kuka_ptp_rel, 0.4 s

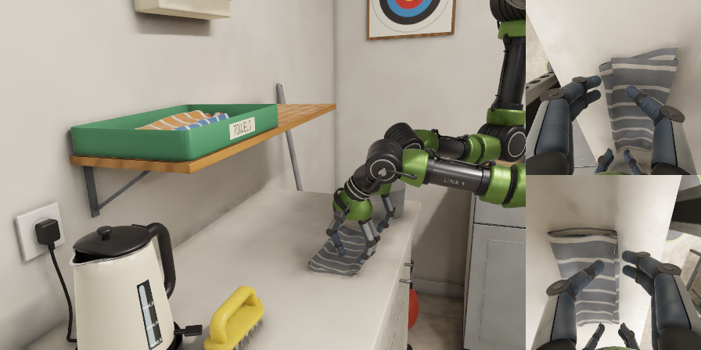R joints -50 -1 104 -28 -75 -134, 394 72 45, 0 0 -100, -100 -8 0, 24, tips 0 -21 145, 12 20 146, -12 20 146. L joints 11 -20 121 15 -64 156, 400 254 43, 0 0 -100, 98 -19 0, 34, tips 0 26 145, 12 -25 146, -12 -25 146. Torso joints 760. Base. Camera 162 1137 482, 44 -86 -26, -89 -45 -5

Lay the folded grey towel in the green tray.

R: PTP_REL {A1 -0.42, A2 0.10, A3 -0.28, A4 -1.04, A5 -0.17, A6 1.13}
R: GRIP(26.6)
L: PTP_REL {A1 -0.16, A2 -0.22, A3 -0.04, A4 0.22, A5 0.42, A6 -0.22}
L: GRIP(34.6)
